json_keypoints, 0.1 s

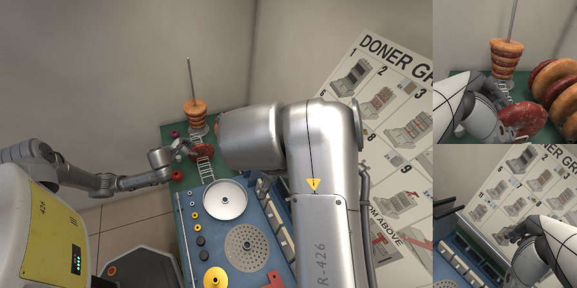R 620 -171 510, 0 0 -100, 100 0 0, 104, tips 9 -10 133, 25 112 135, 7 113 135, -11 113 131. L 575 320 120, 68 -13 -72, -19 -98 0, 33, tips 15 -26 135, 25 -75 135, 7 -75 135, -11 -76 131. Base. Camera 400 -318 899, 28 60 -75, 88 -46 -4
{"right": {"points": [620.3, -171.1, 630.4, 558.2, -171.1, 510.6, 681.9, -171.0, 510.3], "thumb": [8.7, -10.1, 133.0], "index": [24.9, 112.2, 134.9], "middle": [6.5, 112.6, 135.3], "ring": [-11.4, 113.4, 131.1]}, "left": {"points": [493.2, 335.5, 205.9, 570.2, 294.0, 119.6, 580.1, 345.9, 119.6], "thumb": [14.5, -26.1, 134.5], "index": [24.6, -75.2, 135.0], "middle": [6.7, -75.2, 135.0], "ring": [-11.5, -76.0, 131.1]}, "base": [0.0, 0.0, 0.000]}

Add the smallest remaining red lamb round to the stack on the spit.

{"right": {"points": [620.4, -170.9, 630.6, 558.1, -171.0, 510.8, 681.8, -170.9, 510.3], "thumb": [8.8, -9.9, 133.1], "middle": [6.5, 112.7, 135.4], "ring": [-11.1, 113.7, 131.3]}, "left": {"points": [497.2, 334.5, 201.0, 574.2, 293.0, 114.7, 584.1, 344.6, 114.7], "thumb": [14.6, -26.2, 134.6], "index": [24.6, -75.4, 135.1], "middle": [6.7, -75.3, 135.1], "ring": [-11.5, -76.4, 131.1]}, "base": [-0.2, 0.0, 0.000]}
